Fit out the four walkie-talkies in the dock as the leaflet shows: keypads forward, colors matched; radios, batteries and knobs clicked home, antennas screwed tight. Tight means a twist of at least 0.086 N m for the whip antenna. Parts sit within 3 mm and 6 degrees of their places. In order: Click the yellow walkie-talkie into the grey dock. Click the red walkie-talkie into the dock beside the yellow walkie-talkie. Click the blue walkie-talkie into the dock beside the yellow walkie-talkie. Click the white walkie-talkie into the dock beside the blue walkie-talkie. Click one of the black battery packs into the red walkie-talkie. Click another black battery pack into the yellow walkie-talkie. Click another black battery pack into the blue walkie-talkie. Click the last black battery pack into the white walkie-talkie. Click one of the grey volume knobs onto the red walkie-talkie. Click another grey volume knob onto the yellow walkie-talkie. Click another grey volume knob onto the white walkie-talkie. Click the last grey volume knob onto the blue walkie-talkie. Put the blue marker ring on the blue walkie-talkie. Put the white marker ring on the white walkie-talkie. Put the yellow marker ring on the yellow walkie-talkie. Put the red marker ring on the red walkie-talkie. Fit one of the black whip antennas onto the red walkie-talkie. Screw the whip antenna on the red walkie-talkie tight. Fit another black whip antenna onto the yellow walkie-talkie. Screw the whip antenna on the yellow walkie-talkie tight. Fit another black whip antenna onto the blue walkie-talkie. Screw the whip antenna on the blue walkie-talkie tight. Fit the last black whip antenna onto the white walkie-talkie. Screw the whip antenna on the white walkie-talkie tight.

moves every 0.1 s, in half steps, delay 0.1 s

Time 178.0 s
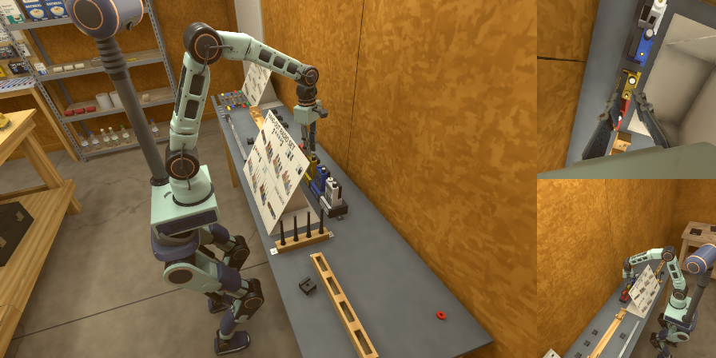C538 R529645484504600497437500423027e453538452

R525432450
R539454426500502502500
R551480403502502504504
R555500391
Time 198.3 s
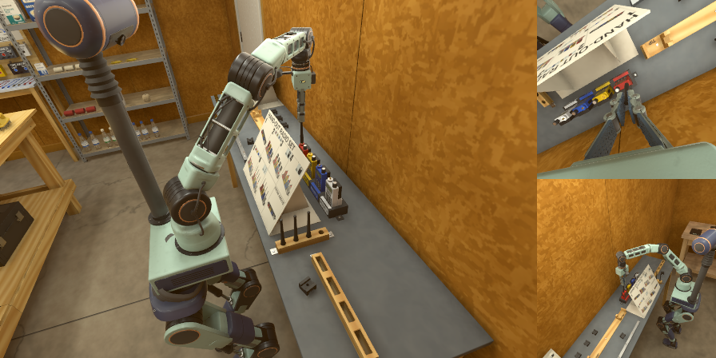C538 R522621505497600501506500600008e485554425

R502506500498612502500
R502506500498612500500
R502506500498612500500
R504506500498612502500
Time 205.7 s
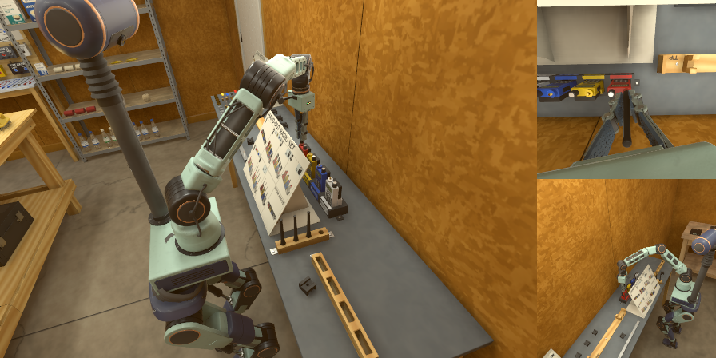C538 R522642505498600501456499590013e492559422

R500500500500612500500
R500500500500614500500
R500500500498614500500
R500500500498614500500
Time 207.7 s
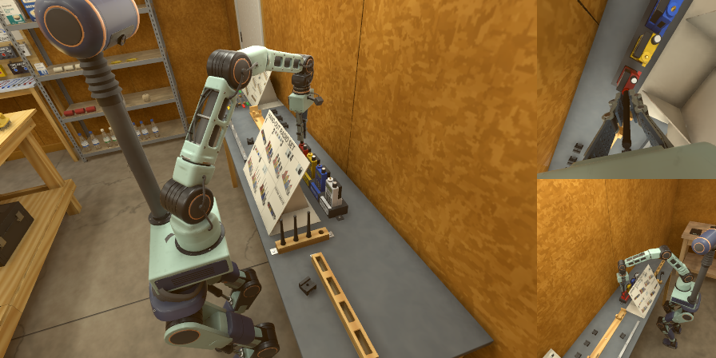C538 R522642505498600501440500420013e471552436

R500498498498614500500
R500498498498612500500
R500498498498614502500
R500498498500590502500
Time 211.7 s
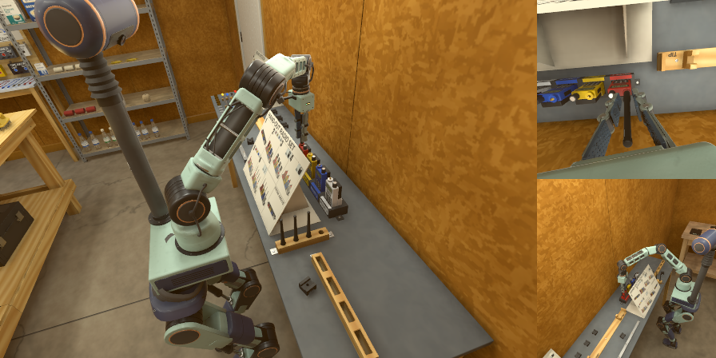C538 R522642504498600501450499587024e492558422

hold
R498500500500500500500
hold
R500500500500508500500
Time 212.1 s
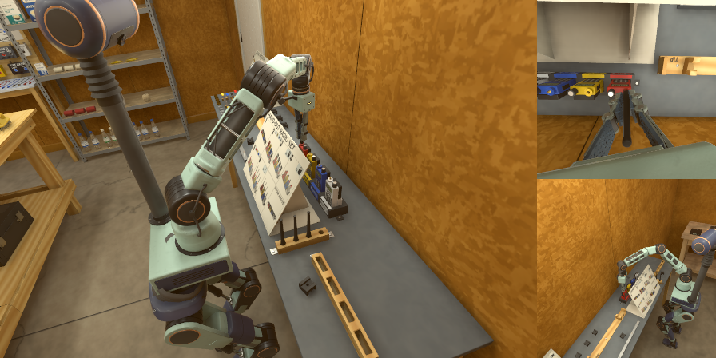C538 R522642505499600501446499584013e493559422

R500500500500548500500
R498500500500590500500
R498500500500610500500
R500500500500612500500
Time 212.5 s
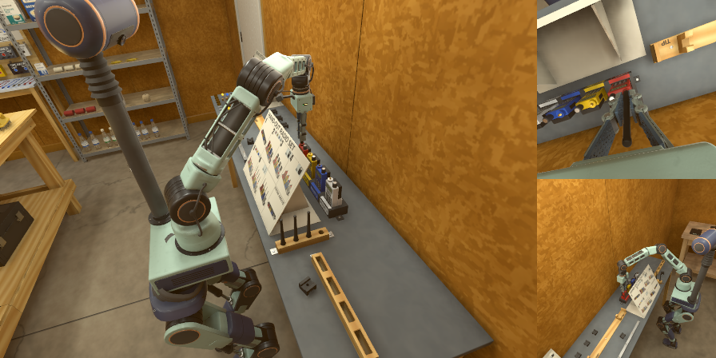C538 R522642505499600501498499600013e489557424

R500500500498616500500
R500500500498614500500
R500500500500614500500
R500500500500614502500
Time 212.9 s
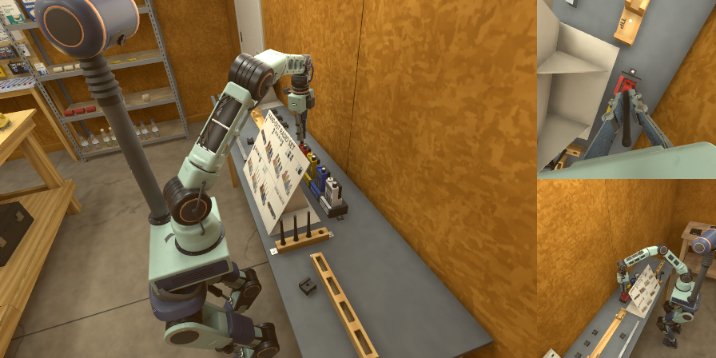C538 R522642505499600501567500574013e485555426

R500500500498614502500
R500500500498614502500
R500498500498616500500
R500498500500614500500
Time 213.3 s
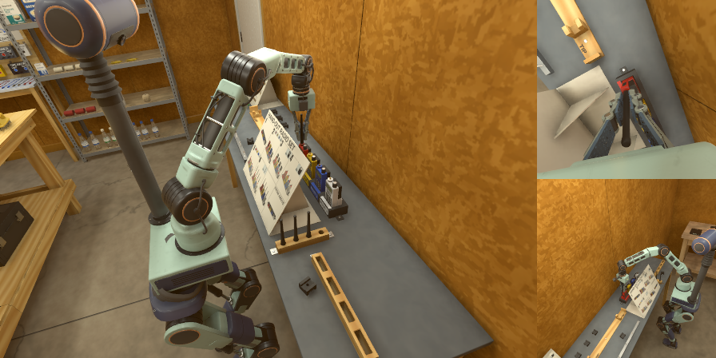C538 R522642505499600501600501498013e481553429

R502498500500612502500
R502498500500612502500
R502498500500614500500
R502498498500614500500
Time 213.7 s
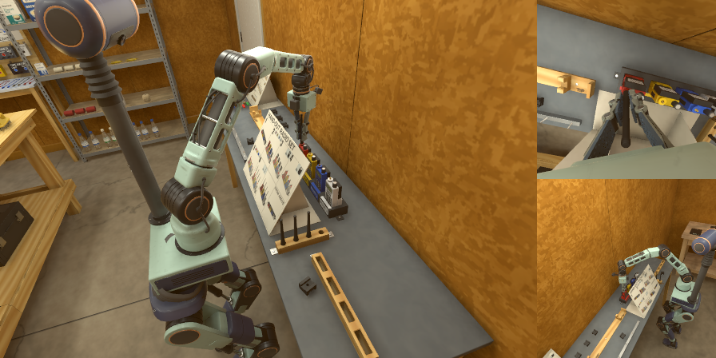C538 R522642505498600501565502424013e477552432

R502498498500616502500e488498508
R502498498498614502500
R502498498498614500500
R502498498498614500500
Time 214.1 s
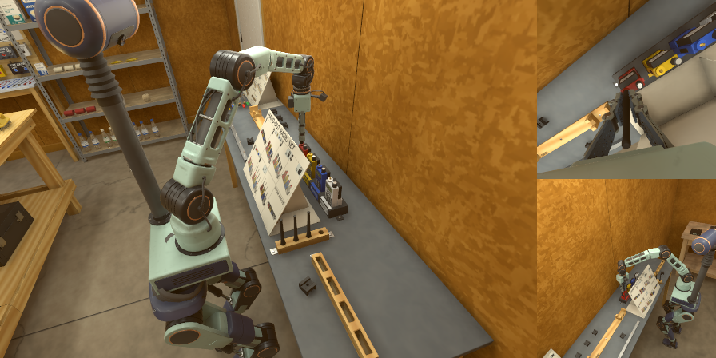C538 R522643505498600501484500401013e473552434

R502498498498614500500
R502498498498614500500
R500498498498614500500
R500498498498614500500
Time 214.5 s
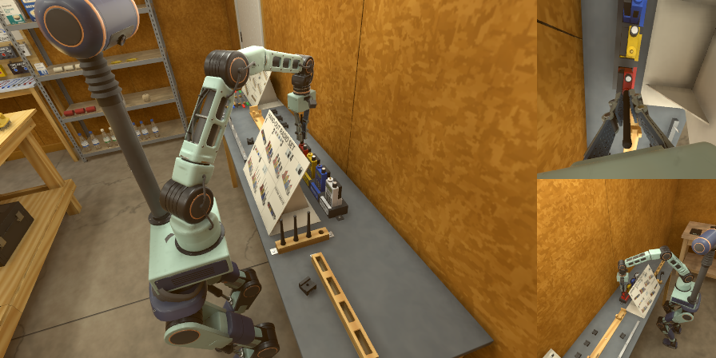C538 R522643505498600501416499446013e469552437

R500498498498614500500
R500498498498608502500
R502498498498566502500
R502498498498524500500
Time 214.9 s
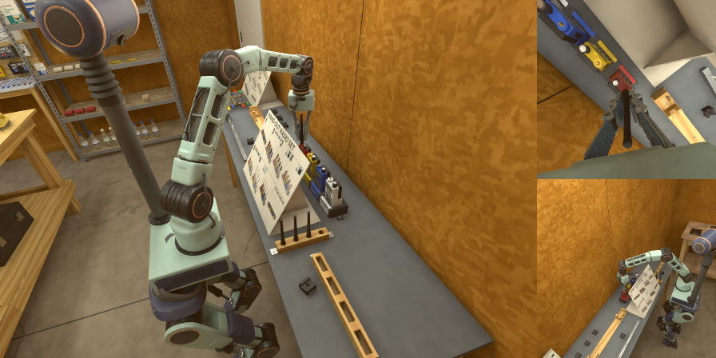C538 R522643505499600501403498523013e465552440

hold
hold
R502498498500498500513
hold
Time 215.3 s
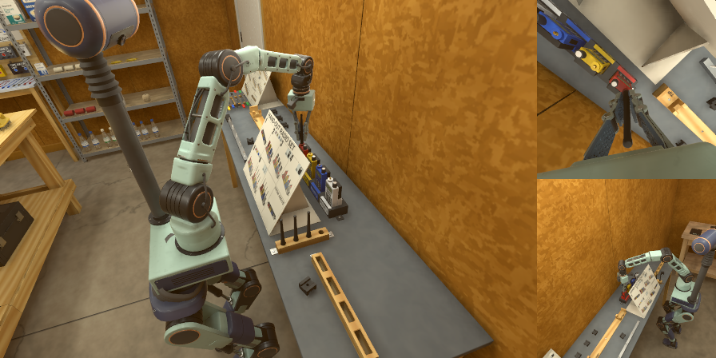C538 R522643505499600501404498527013e465552441

hold
hold
R498500500500492500500
R498500500500452500500
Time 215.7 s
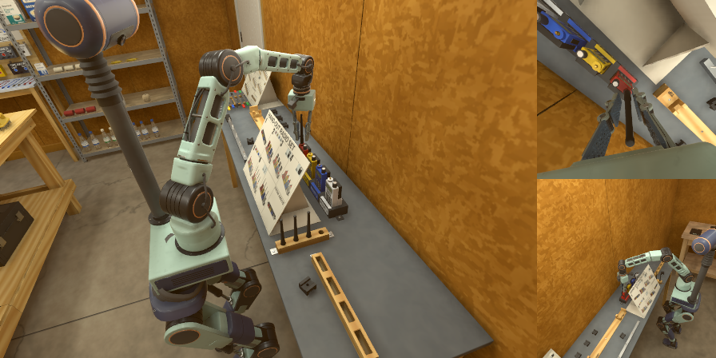C538 R522642505499600501403498526026e465552440

R500500500500410500500
R502502500500390500500
R500502500500386500500
R500500500502384500500
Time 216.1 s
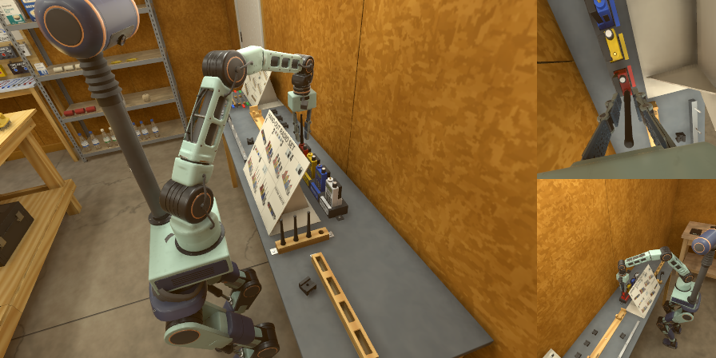C538 R522643505498600501408499461026e467552439

R500498500502388500500
R500500500502388498500
R500502502500386498500
R500500500500388500500
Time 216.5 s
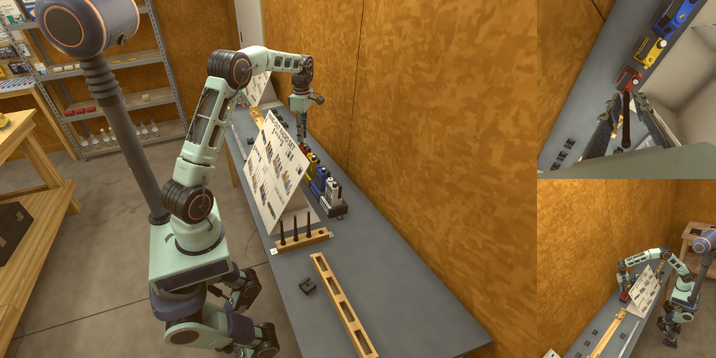C538 R522642505499600501468501405026e471551435

R500500500500386500500
R500500500500386500500
R498500502500384500500
R500500502502386500500
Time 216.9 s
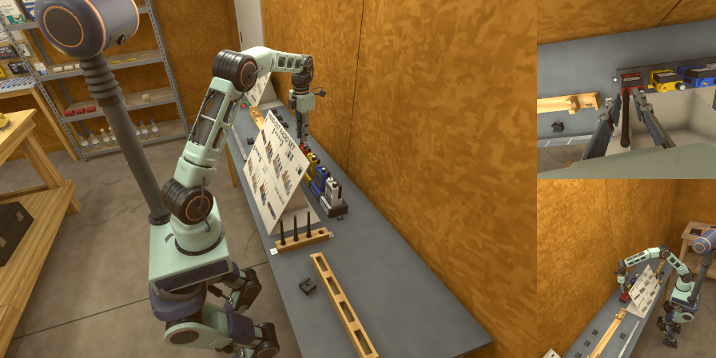C538 R522642505498600500560501420026e476552432

R500500500502388500500
R500500500500388500500
R498502500500386500500
R500502500500384500500
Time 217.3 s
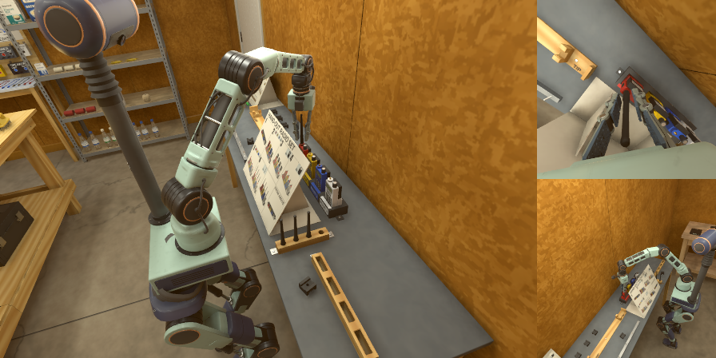C538 R522642505498600500598502481026e479553430

R500500500502384498500e526508484
R500500500502386500500
R500500500500388500500
R498500500500384500500
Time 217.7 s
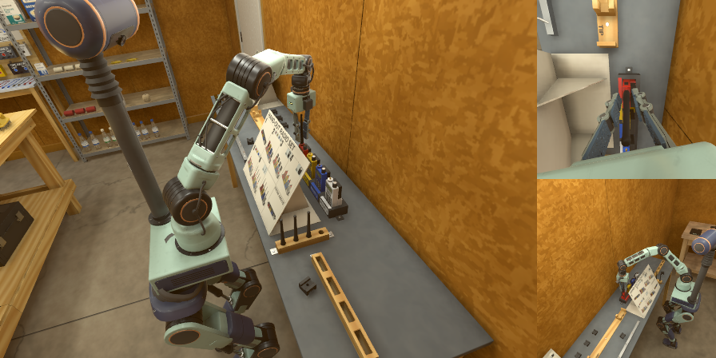C538 R522642505498600501579501562026e484555427

R498500500500386500500
R500500498502388498500
R500502500502386500500
R500502500500386500500
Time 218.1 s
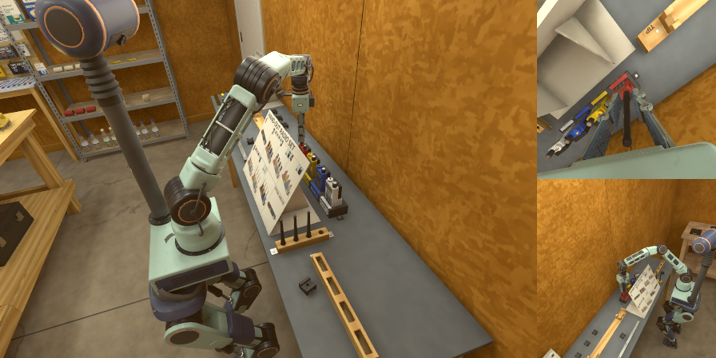C538 R522642505499600501505499600026e489556424

R502500500500394500474
R500500500500434500500
R500500500500476500500
hold
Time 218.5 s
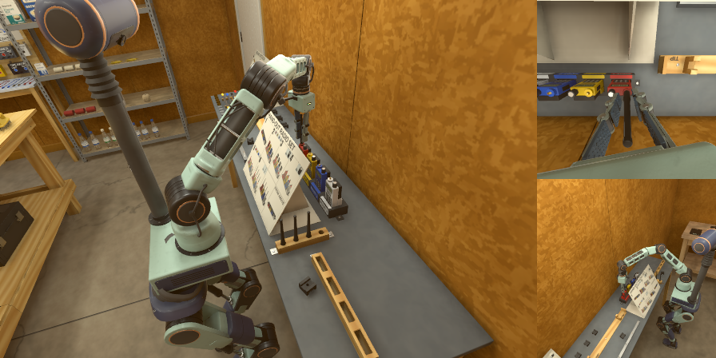C538 R522642505499600501446499584026e493559422

hold
hold
hold
hold
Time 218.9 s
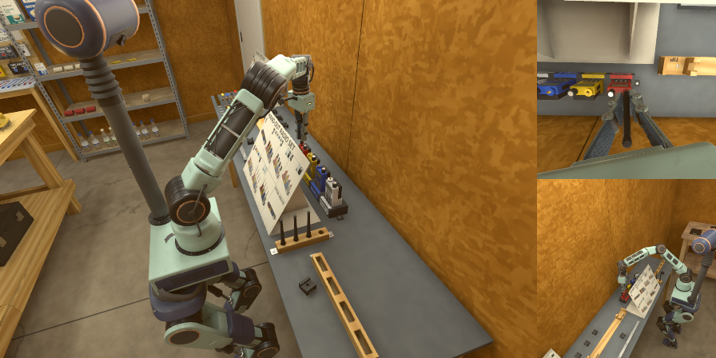C538 R522642505498600500446499584013e493559422

R500500500500508500500
R500500500500548500500
R500500500500590500500
R500500500500610500500
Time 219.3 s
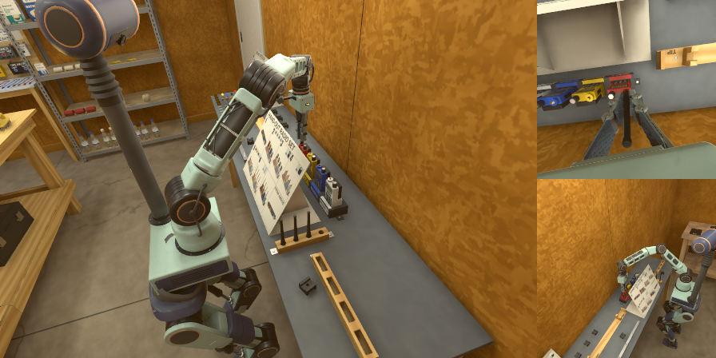C538 R522642505498600501468499595013e492559423

R500500500500612500500
R500500500500614500500
R500500500498616500500
R500500500498614500500
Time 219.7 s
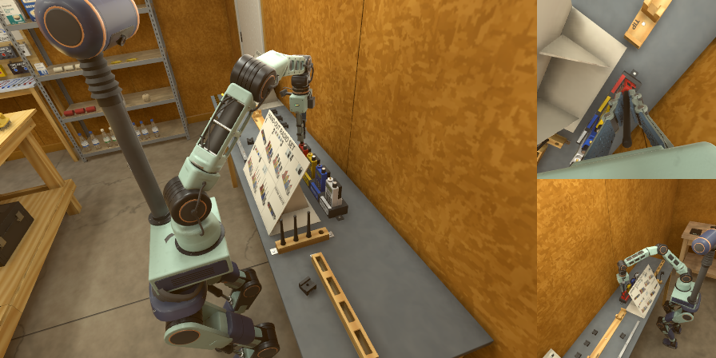C538 R522643505499600501559500581013e485555426

R500500500500612500500
R500500500500616502500
R500500500498614502500
R500498500498614502500
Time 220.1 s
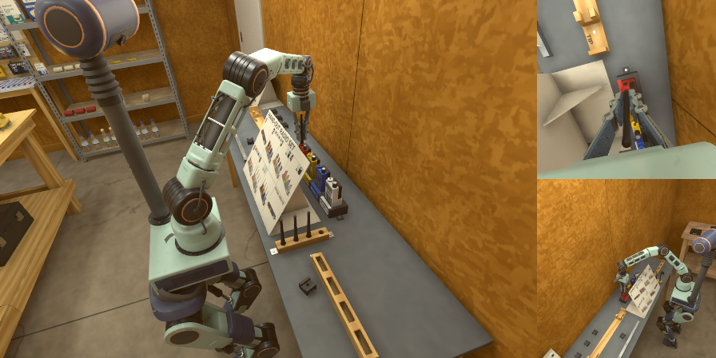C538 R522643505499600501598501520013e482554428

R500498498498614502500
R500498498500614500500
R500498498500612500500
R502498498500616502500
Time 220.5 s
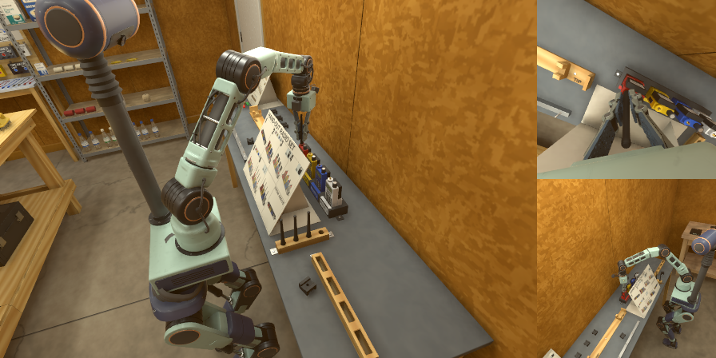C538 R522643505499600501579501439013e477552431

R502498498498614502500
R500498498498614502500
R500498498500612500500e488496508
R500498498500614500500
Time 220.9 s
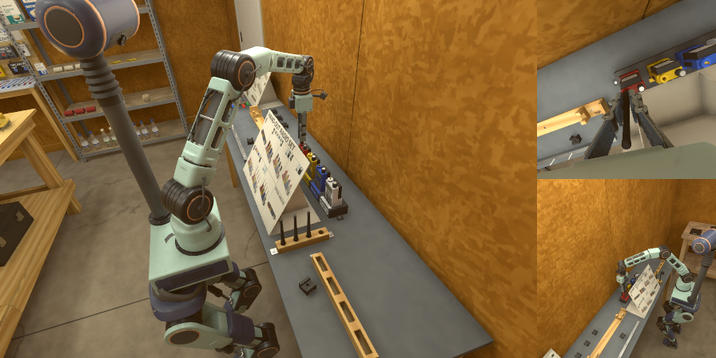C538 R522643505498600501506501400013e474552434

R500498498500616500500
R500498498498612500500
R500498498498614502500
R500498498498614502500
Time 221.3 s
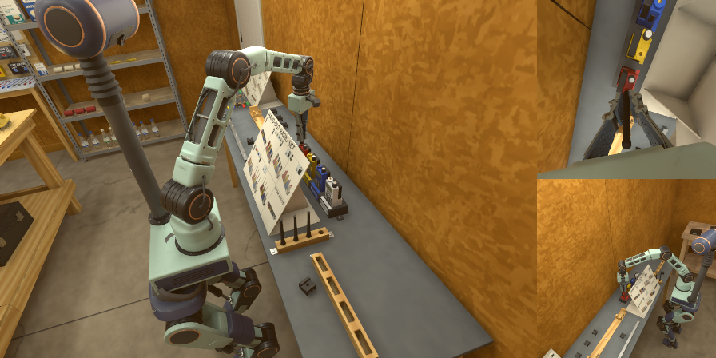C538 R522643505498600501429500430013e470552436

R500498498498614500500
R500498498498614500500
R500498498498606502500
R500498498498566500500
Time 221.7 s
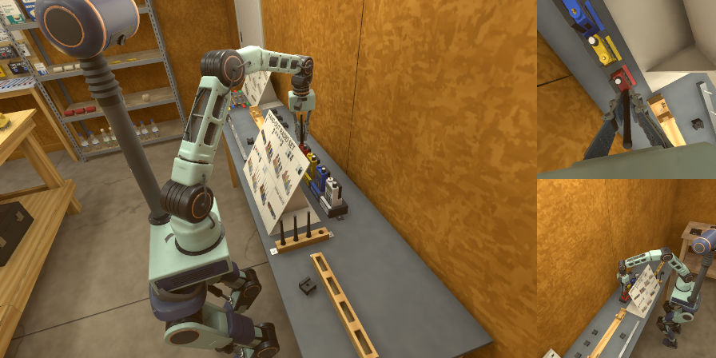C538 R522643505499600501400499507013e466552439

hold
hold
hold
R502498498500500500513
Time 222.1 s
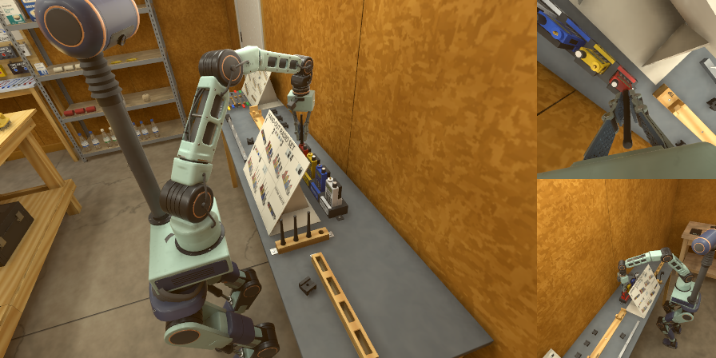C538 R522643505499600501404499527013e465552440

hold
hold
hold
R498500502500474500500
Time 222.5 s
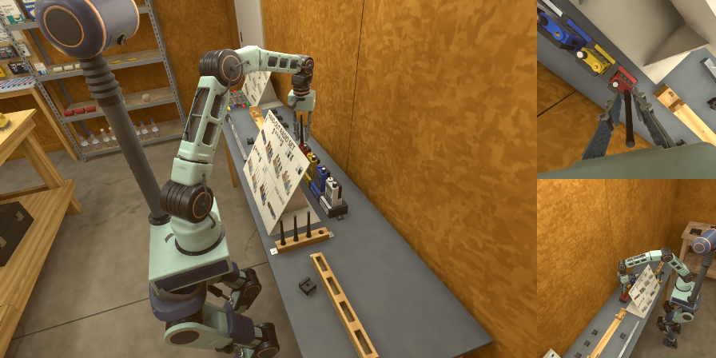C538 R522643504499600501404499527026e465552440

R500500500500428500500
R502500500500396500500
R500500500500386500500
R500502500500388500500
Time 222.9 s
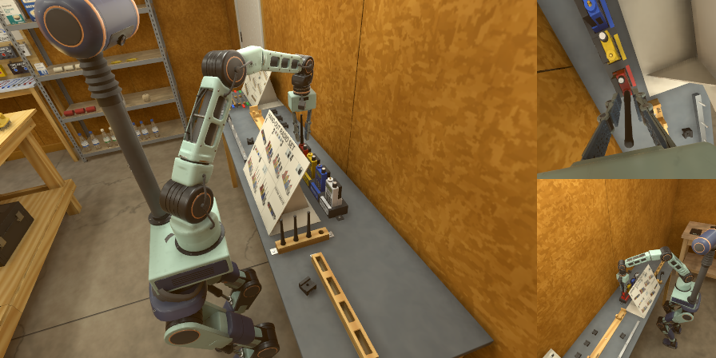C538 R522643505498600501404499472026e467552439

R500500500502386500500
R500500500502384500500
R500500500502384498500
R500502502500384498500
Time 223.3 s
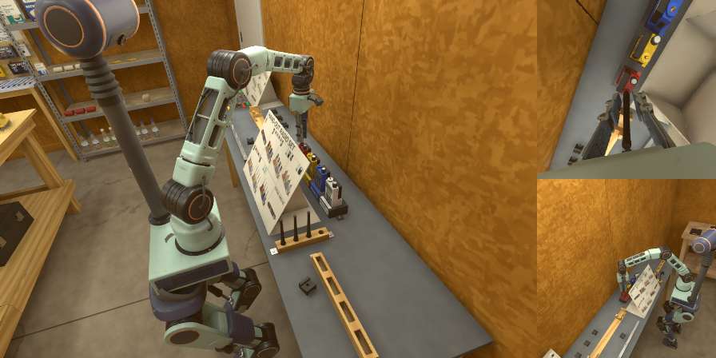C538 R522643505498600501458500409026e471552436

R500500502500386500500
R500500502500386500500
R500500500500388500500
R498500500500388500500
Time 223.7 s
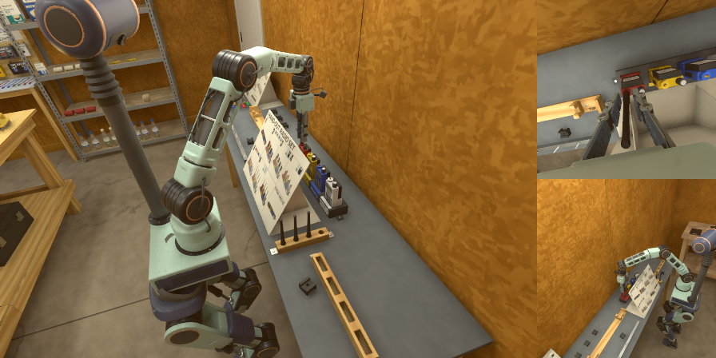C538 R522643505499600501541501409026e475552433

R500500500500386500500
R500500500502384500500
R500500500502386500500
R498502500500386500500
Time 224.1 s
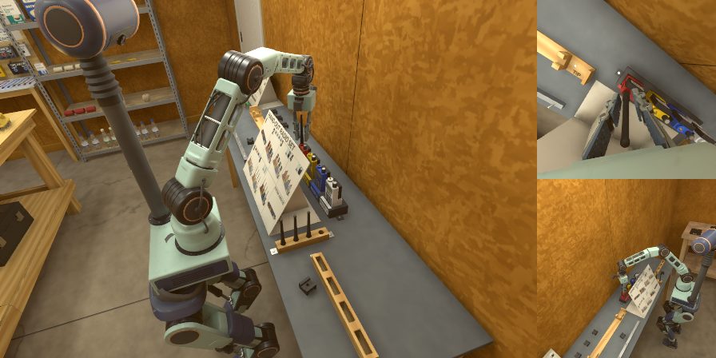C538 R522643505498600501596502472026e479553430

R498502500500388500500
R500500500500386500500
R500500500502384498500
R498500500502386498500
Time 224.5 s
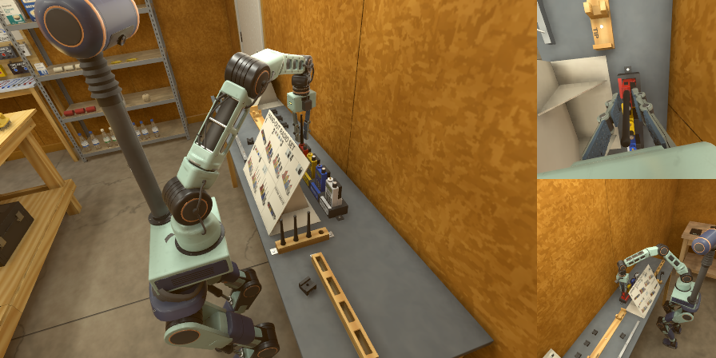C538 R522643505498600500585501553026e483554428

R498500500500386500500e528512484
R500500500500388500500
R502502500500384500500
R500502500500386500500
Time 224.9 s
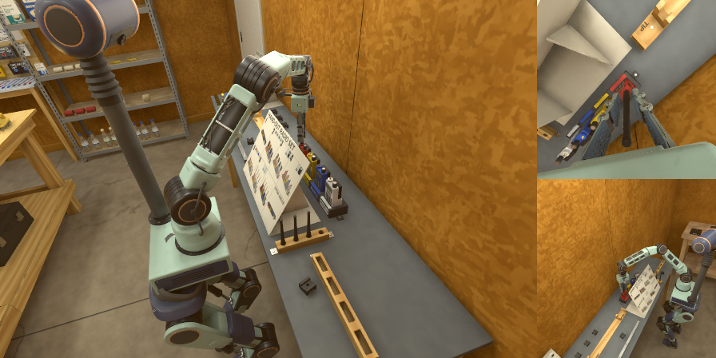C538 R522643505499600501515499599026e488556424

R500500500500388500500
R500500498500412500474
R500500500502458500500
hold
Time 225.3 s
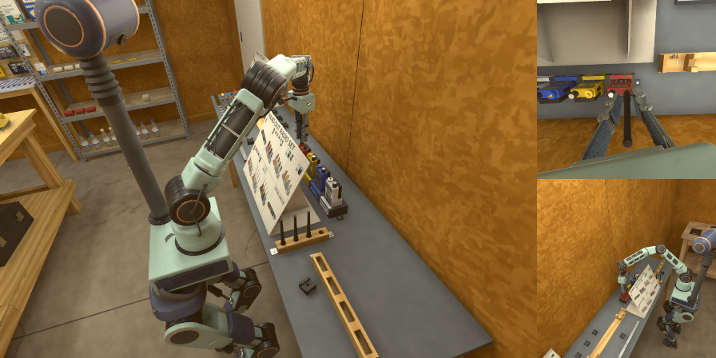C538 R522643504499600501447499585021e493559422

R500500500500500500500
hold
hold
R500500500500526500500
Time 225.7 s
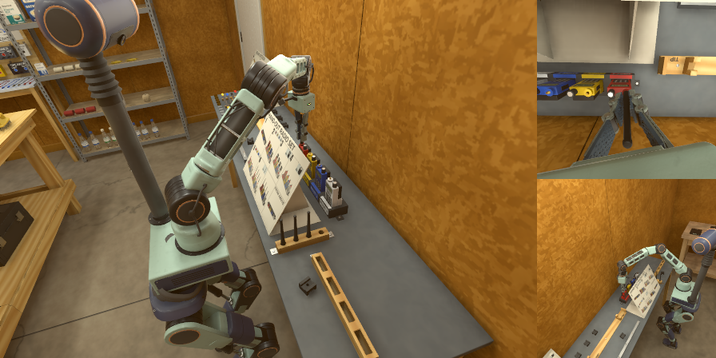C538 R522643505499600501446498584013e493559422

R500500500500570500500
R500500500498602500500
R500500500498614500500
R500500500498614500500
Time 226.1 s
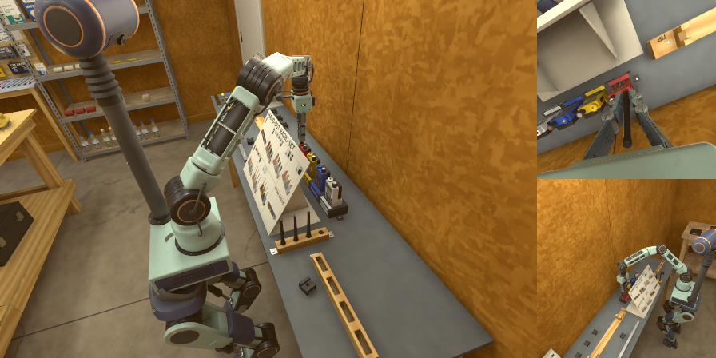C538 R522643505499600501499499600013e490557423

R500500500500614500500
R500500500500612500500
R500500500498614502500
R500500500498614502500
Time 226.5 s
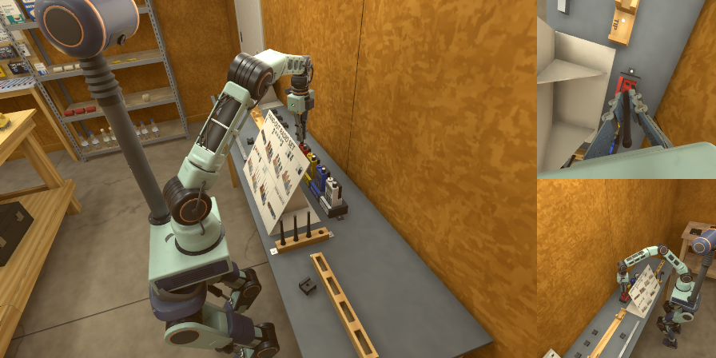C538 R522643505499600501574500567013e485554426

R500500500498616500500
R500500500498614500500
R500500500500614502500
R500498500500612502500
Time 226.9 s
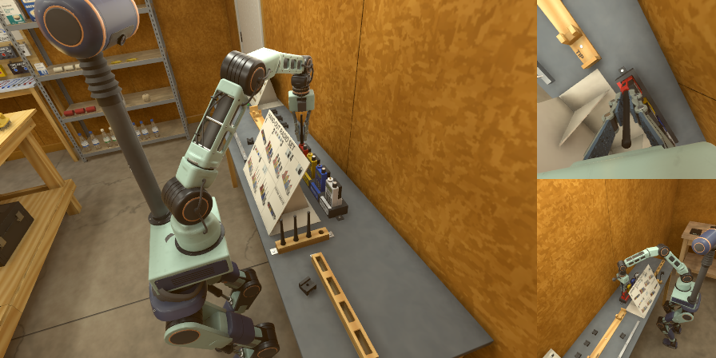C538 R522643505499600500599501487013e480553430

R500498500500614502500
R500498498500612500500
R502498498498612500500
R502498498498614502500
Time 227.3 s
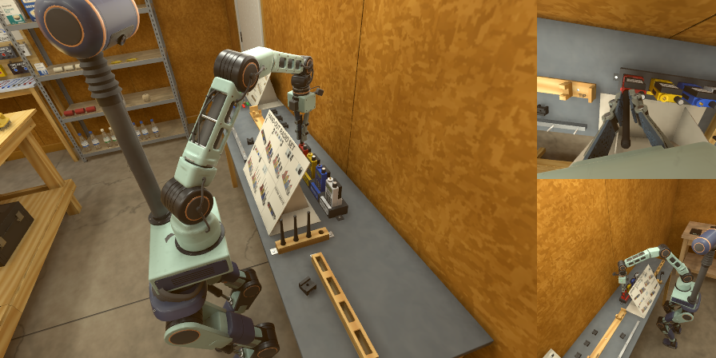C538 R522643505499600501556501417013e476552432

R502498498500616500500
R502498500500614500500
R502498498500614500500
R502498498498614500500
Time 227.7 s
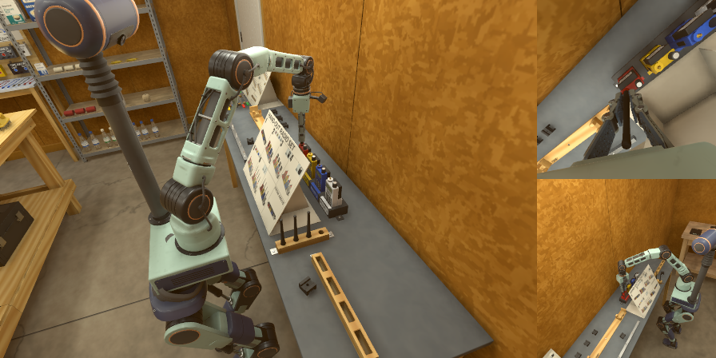C538 R522643505498600501474500403014e472552435

R502498498498614500500
R500498498498616500500
R500498498500614500500
R500498498498616500500
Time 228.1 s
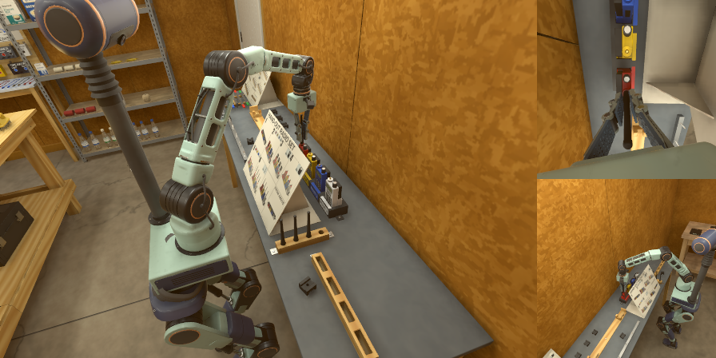C538 R522643505498600501410499456014e468552438

R500498500498616500500
R500498500498590500500
R502498500500544500500
R502498502500512500500
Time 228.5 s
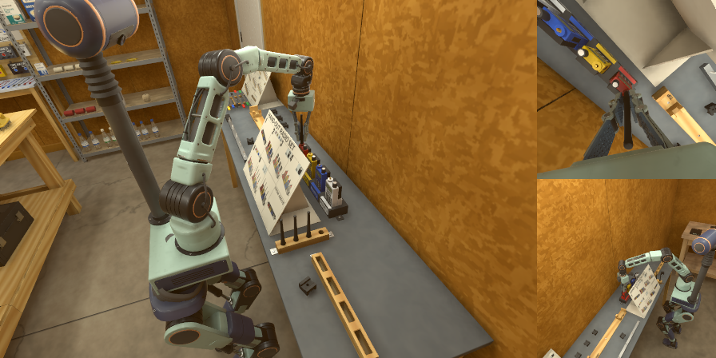C538 R522643504499600501403498525013e464552441

hold
hold
R502498502502500500513
hold
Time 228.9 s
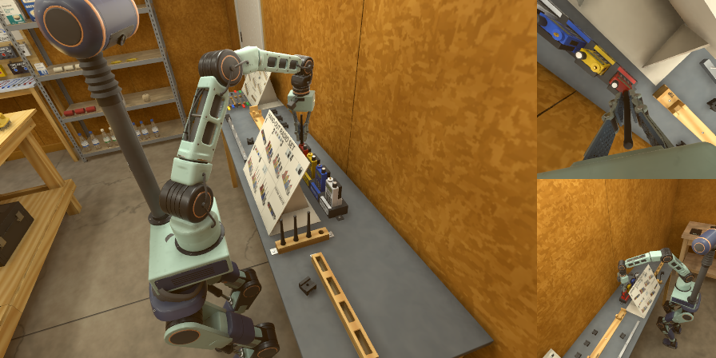C538 R522643504498600500404498527013e464552441

hold
hold
R498492500
R500478500
